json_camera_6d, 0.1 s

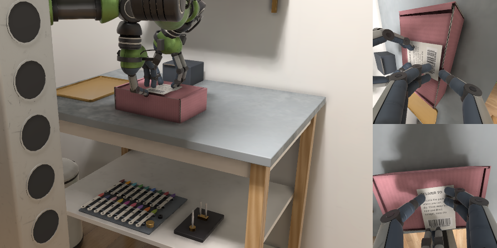R -55 -130 1320, 0 93 37, 86 18 -47, 36, tips 0 -27 146, 12 27 147, -12 25 147. L -112 -106 1245, 26 60 75, -40 78 -49, 13, tips 0 16 145, 12 -15 147, -12 -15 146. Base. Camera 1170, 2 -94 -34
{"right": {"position": [-0.055, -0.130, 1.320], "rotation": [0.504, -0.318, 0.803, 0.864, 0.185, -0.469], "gripper": 0.036, "thumb": [0.000, -0.027, 0.146], "index": [0.012, 0.027, 0.147], "middle": [-0.012, 0.025, 0.147]}, "left": {"position": [-0.112, -0.106, 1.245], "rotation": [0.881, 0.173, -0.440, -0.396, 0.777, -0.488], "gripper": 0.013, "thumb": [0.000, 0.016, 0.145], "index": [0.012, -0.015, 0.147], "middle": [-0.012, -0.015, 0.146]}, "base": [0.000, 0.000, 0.000]}

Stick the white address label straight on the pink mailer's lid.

{"right": {"position": [-0.054, -0.122, 1.321], "rotation": [0.503, -0.314, 0.805, 0.864, 0.184, -0.468], "gripper": 0.041, "thumb": [0.000, -0.029, 0.146], "index": [0.012, 0.025, 0.147], "middle": [-0.012, 0.033, 0.148]}, "left": {"position": [-0.110, -0.113, 1.246], "rotation": [0.881, 0.173, -0.440, -0.386, 0.799, -0.461], "gripper": 0.014, "thumb": [0.000, 0.016, 0.145], "index": [0.012, -0.015, 0.146], "middle": [-0.012, -0.015, 0.146]}, "base": [0.000, 0.000, 0.000]}
